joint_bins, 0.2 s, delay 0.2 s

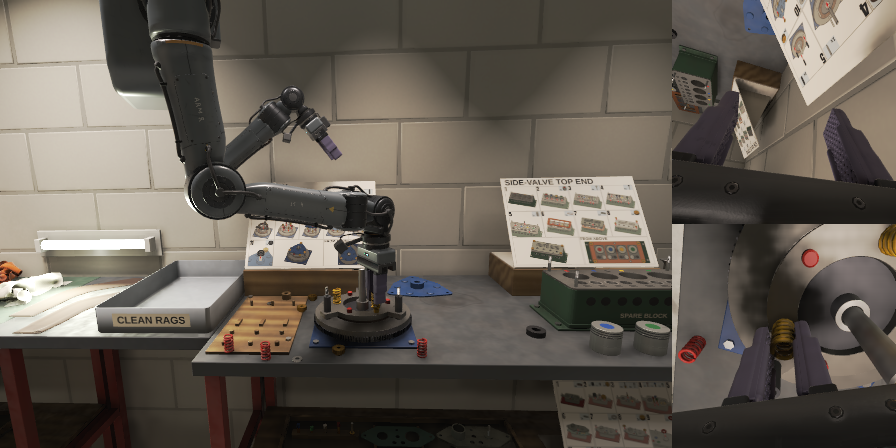R joints 1 1 -6 84 -11 -84 11, 426 -199 91, 0 0 -100, -10 99 0, 21. L joints 1 6 -18 136 11 -97 -4, 460 148 432, 59 -14 -79, 23 97 0, 76. Torso joints 671. Base. Camera 42 -947 419, 35 92 -18, 93 -36 -2

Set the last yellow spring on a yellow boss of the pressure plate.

129 128 128 127 128 128 128 0 128 128 128 128 128 128 128 206 128 128 128 128
